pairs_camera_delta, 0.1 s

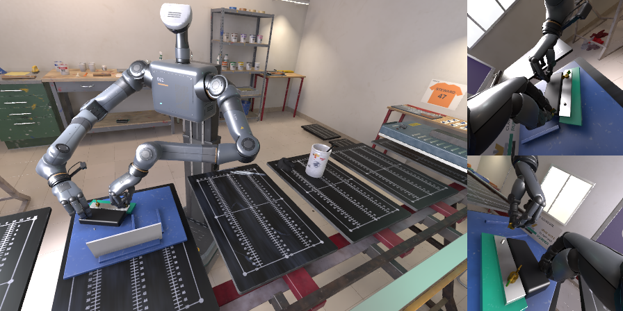R -526 210 772, 30 91 29, 65 3 -76, 0, tips 16 48 121, 24 53 125, 6 48 123, -13 41 58. L -398 172 794, -8 86 51, 83 -23 51, 0, tips 17 -40 123, 24 -53 124, 6 -54 124, -14 -43 56. Base. Camera 648, 8 -86 -50

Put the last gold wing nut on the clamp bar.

R: position x=-1 y=+1 z=+2 rotation rx=+0.2 ry=+0.0 rz=+0.0 grip=+1 thumb thumb_x=+7 thumb_y=+35 thumb_z=-24 index index_x=-2 index_y=-23 index_z=-12 middle middle_x=+0 middle_y=-17 middle_z=-11 ring ring_x=+0 ring_y=+1 ring_z=-1 | L: position x=-21 y=-12 z=+10 rotation rx=+0.7 ry=-11.2 rz=-6.5 thumb thumb_x=+2 thumb_y=-17 thumb_z=-6 index index_x=-1 index_y=+8 index_z=-3 middle middle_x=+0 middle_y=+8 middle_z=-4 ring ring_x=+0 ring_y=+0 ring_z=+0 | base forward=+0 left=+0 turn_left=+0.0
